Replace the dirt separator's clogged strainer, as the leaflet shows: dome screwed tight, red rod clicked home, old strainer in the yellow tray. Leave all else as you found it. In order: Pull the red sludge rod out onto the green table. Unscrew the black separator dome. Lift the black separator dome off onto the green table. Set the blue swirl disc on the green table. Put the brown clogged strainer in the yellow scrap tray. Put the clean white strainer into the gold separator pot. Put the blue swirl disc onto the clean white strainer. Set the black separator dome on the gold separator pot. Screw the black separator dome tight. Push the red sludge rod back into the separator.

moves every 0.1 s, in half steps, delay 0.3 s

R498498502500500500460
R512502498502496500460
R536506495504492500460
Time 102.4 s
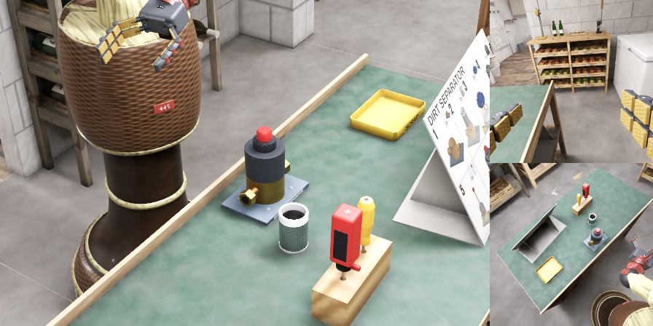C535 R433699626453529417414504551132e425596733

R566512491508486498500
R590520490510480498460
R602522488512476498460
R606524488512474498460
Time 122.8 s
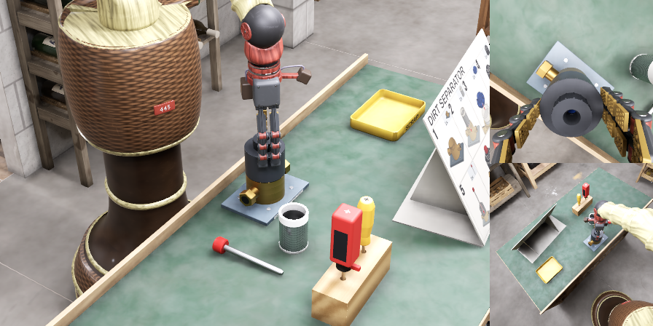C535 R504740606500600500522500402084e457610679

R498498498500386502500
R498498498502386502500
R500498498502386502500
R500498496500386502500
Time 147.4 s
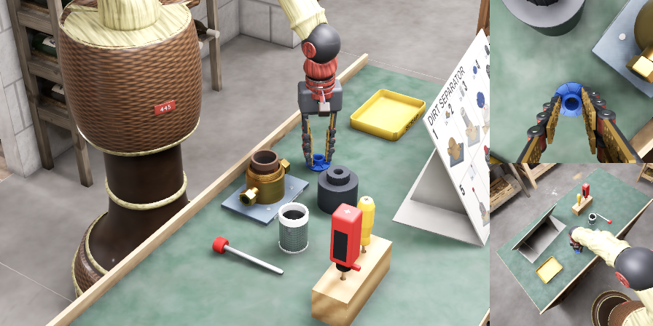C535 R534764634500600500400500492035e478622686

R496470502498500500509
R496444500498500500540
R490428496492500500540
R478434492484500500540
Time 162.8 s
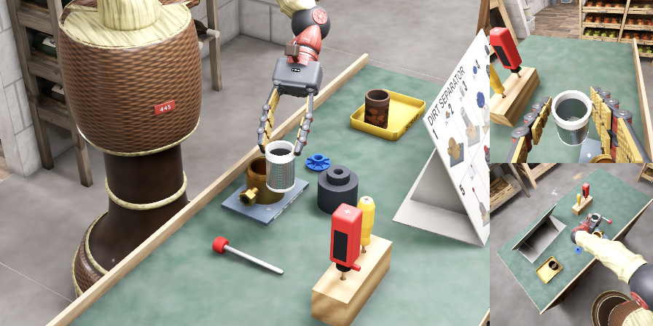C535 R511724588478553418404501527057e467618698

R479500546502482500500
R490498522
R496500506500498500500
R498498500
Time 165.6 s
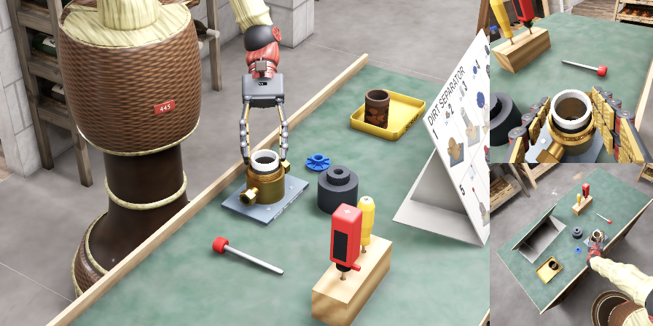C535 R503745608499553415400500500065e458622706

R498494502500500500516
R498480514
R499462530
R503448542504500500500
R509446546510500500479
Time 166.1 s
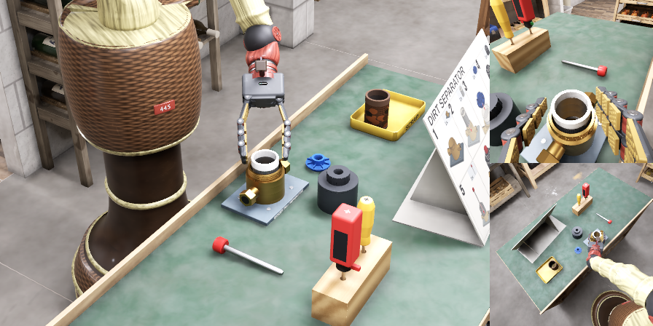C535 R503745608499553415400500500072e458622706

R521462538520500500500
R531484529528498501500
R540500523534498501500
R542508521536498503500
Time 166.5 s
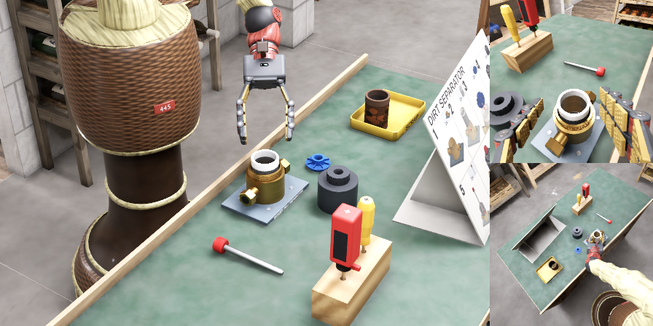C535 R504736616500556417400500500087e455613713

R540516523538496503500
R538526523538496501500
R534530521538496499500
R534534521538496501500
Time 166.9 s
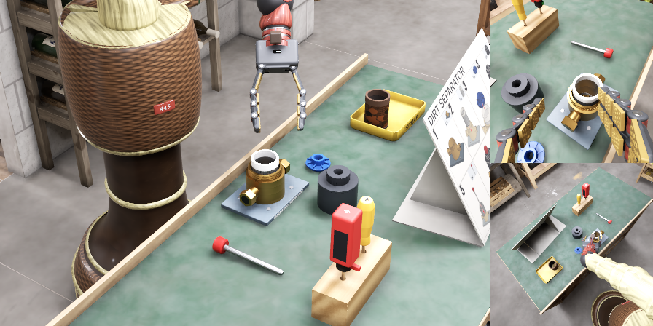C535 R512735621500573431400499499075e458606711

R532534521538496501500
R534536521536498501500
R534534521536498501500
R534534521538496501500
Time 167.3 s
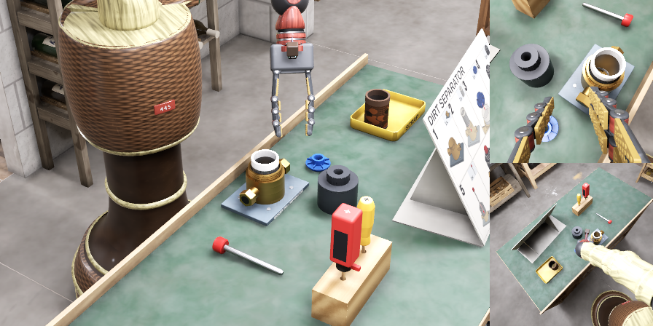C535 R520742626500588453400498496052e465603704

R532534521538496499500
R530534521536496499500
R526526517528498499500
R518516512520498498500
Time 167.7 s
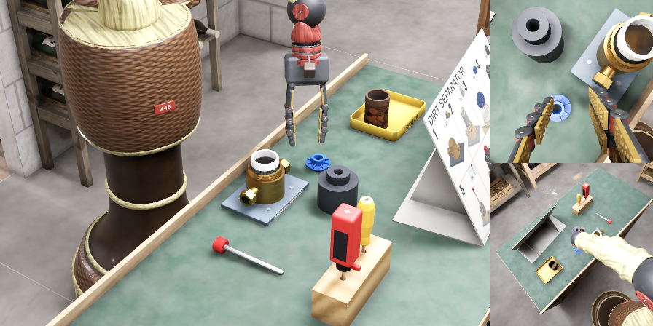C535 R528749630500597477400498494052e472607695

R508506508512498498500
hold
hold
hold
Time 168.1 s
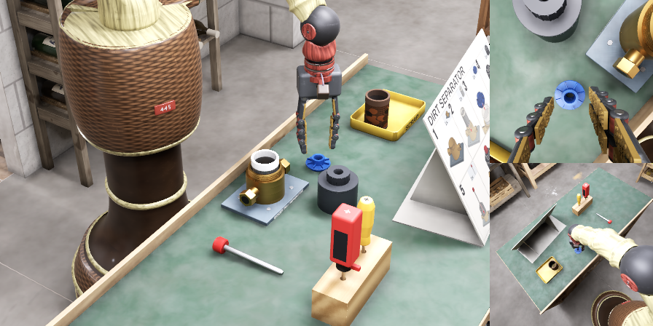C535 R534755634500600498400500492052e477614688

R496516500
R494534500500500500490
R494538500
R498526500
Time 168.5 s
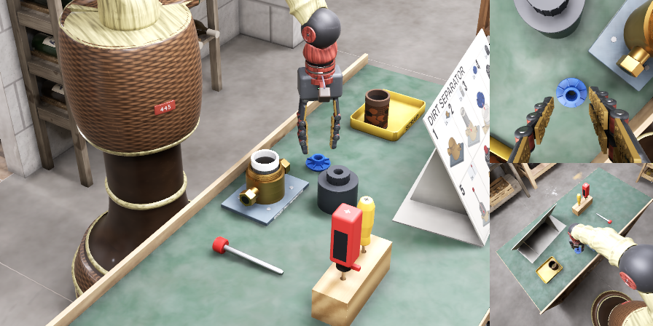C535 R534755634500600500400500491052e477614687

R498512502
R498502502
hold
R496496500500500500472
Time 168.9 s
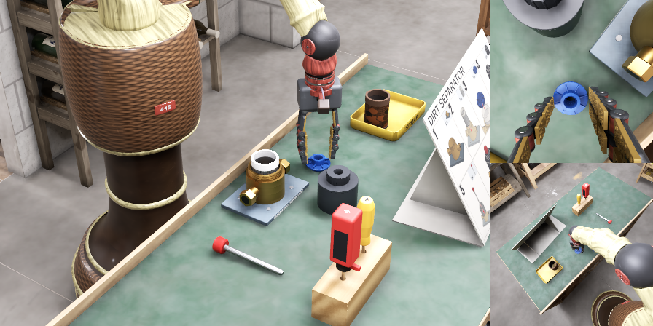C535 R534763634500600500400500491050e479619685

R498496500
hold
hold
hold
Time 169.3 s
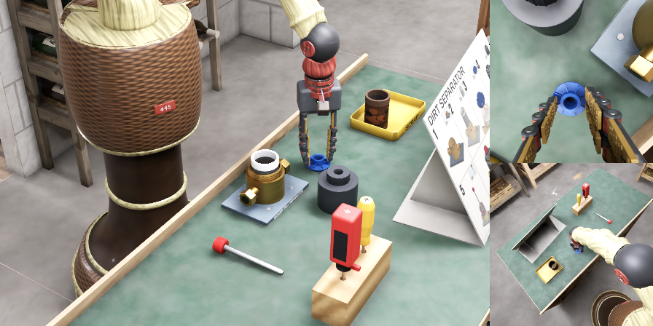C535 R533763634500600500400500491039e479619685

hold
hold
hold
R496470500
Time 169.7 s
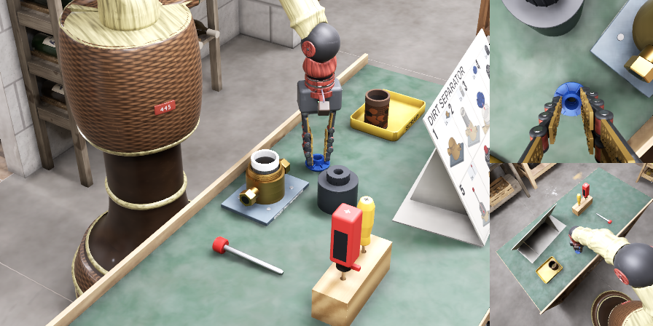C535 R534763634500600500400500491027e479619685

R492442496500502500500
R482412486500504500500
R466402477500506500500
R457398465500508500500
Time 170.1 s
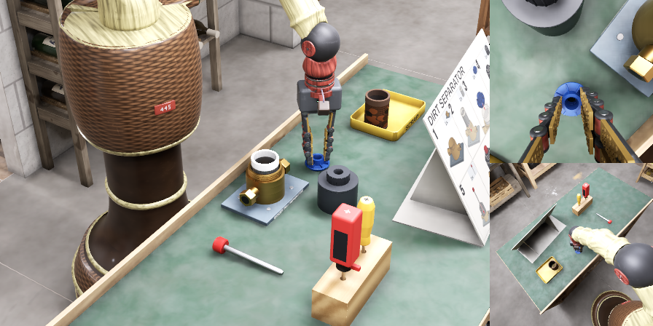C535 R533762634500600500400500491027e478618685

R449408455502510500500
R437430443502510502500
R425454432500512502500
R420476426500510502500
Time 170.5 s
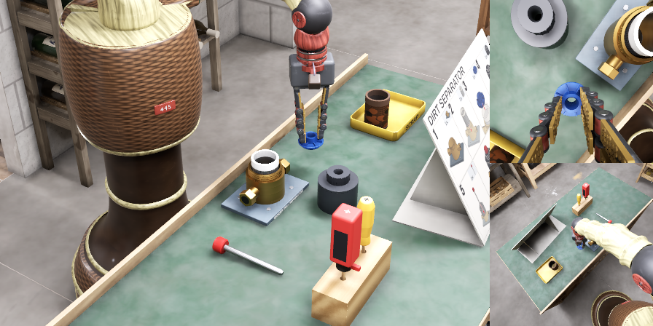C535 R528743629501600499400501495027e470607688

R420492428500508500500
R431500440500508500500
R449500459498506500500
R472496479
